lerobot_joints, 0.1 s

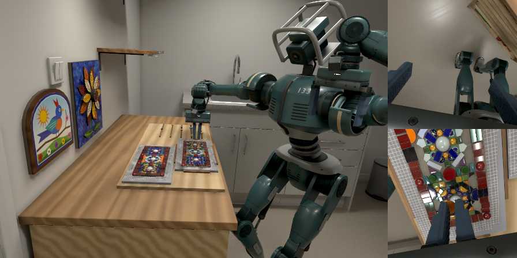R joints 70 72 -68 127 -94 96 -5, 353 -292 69, 0 -1 -100, 85 -53 0, 9. L joints 130 65 -91 113 -58 115 -125, 329 292 307, 0 0 -100, 0 -100 0, 110. Torso joints 336. Base. Camera 995 629 449, -54 -79 -29, -84 55 5
{"right_j1.pos": 69.5, "right_j2.pos": 72.2, "right_j3.pos": -67.9, "right_j4.pos": 126.9, "right_j5.pos": -93.7, "right_j6.pos": 95.9, "right_j7.pos": -4.7, "right_grip.pos": 9, "left_j1.pos": 130.4, "left_j2.pos": 65.1, "left_j3.pos": -90.5, "left_j4.pos": 113.1, "left_j5.pos": -58.0, "left_j6.pos": 115.3, "left_j7.pos": -124.7, "left_grip.pos": 100, "t1.pos": 336.1, "forward.pos": 0.0, "left.pos": 0.0, "turn_left.pos": 0.0}

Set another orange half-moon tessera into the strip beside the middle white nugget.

{"right_j1.pos": 70.6, "right_j2.pos": 62.4, "right_j3.pos": -69.0, "right_j4.pos": 125.8, "right_j5.pos": -95.2, "right_j6.pos": 98.2, "right_j7.pos": 3.3, "right_grip.pos": 0, "left_j1.pos": 130.4, "left_j2.pos": 65.1, "left_j3.pos": -90.5, "left_j4.pos": 113.1, "left_j5.pos": -58.0, "left_j6.pos": 115.3, "left_j7.pos": -124.7, "left_grip.pos": 100, "t1.pos": 336.2, "forward.pos": 0.0, "left.pos": 0.1, "turn_left.pos": 0.0}
